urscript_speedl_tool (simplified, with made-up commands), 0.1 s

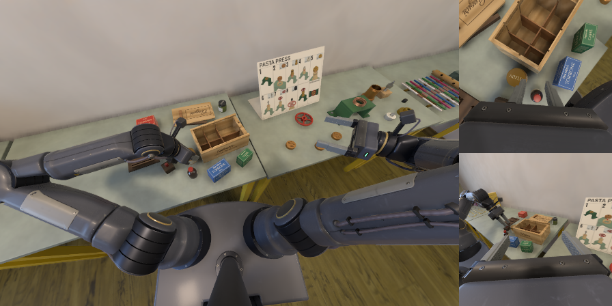R 299 376 301, -84 21 49, 51 6 86, 110. L -151 526 302, 27 90 33, 80 -1 -60, 40. Base. Camera 650, 0 86 51, 100 0 0

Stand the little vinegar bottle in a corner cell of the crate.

right: speedl(in_tool([0.000, 0.000, 0.000, 0.00, 0.00, 0.00]), a=5)
right: rq_move(0)
left: speedl(in_tool([-0.112, 0.053, 0.006, -0.39, 0.04, 0.91]), a=5)
left: rq_move(163)
set_base([0.000, 0.000, 0.00])
